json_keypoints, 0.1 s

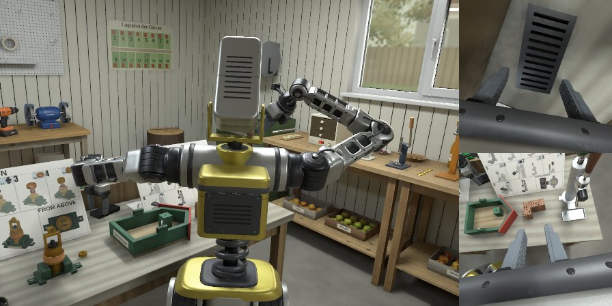R 367 -106 425, 45 50 -74, 74 -67 0, 28. L 461 554 32, 2 -1 -100, -52 -85 0, 78. Base. Camera -903 16 672, 96 0 -26, 1 -100 4
{"right": {"points": [313.6, -165.7, 514.4, 349.4, -89.8, 425.2, 385.1, -122.2, 425.1]}, "left": {"points": [458.5, 555.0, 151.8, 434.9, 512.3, 31.7, 486.1, 595.6, 31.9]}, "base": [0.0, 0.0, 0.000]}

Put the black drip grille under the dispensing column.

{"left": {"points": [458.5, 554.9, 141.0, 434.9, 512.3, 20.9, 486.1, 595.6, 21.1]}, "base": [-0.1, 0.0, 0.000]}
